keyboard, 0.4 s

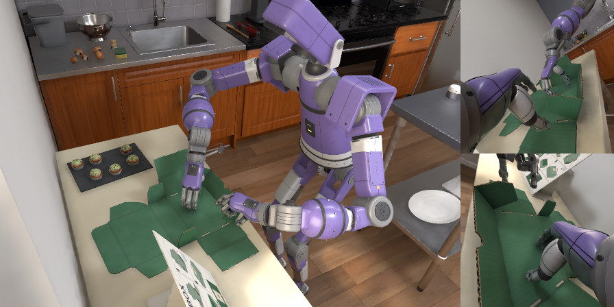R -78 905 923, 0 100 -1, -18 -1 -98, 60, tips 15 8 124, 20 84 125, 4 81 125, -12 84 122. L 34 837 797, -49 83 28, 73 56 -39, 50, tips 15 -2 125, 15 -91 125, 6 -44 74, -10 -41 66. Base. Camera 1772, 3 60 80, 100 -5 0

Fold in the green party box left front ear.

R> x15 L> a5 r26 s17 i4 q7 l10 x1
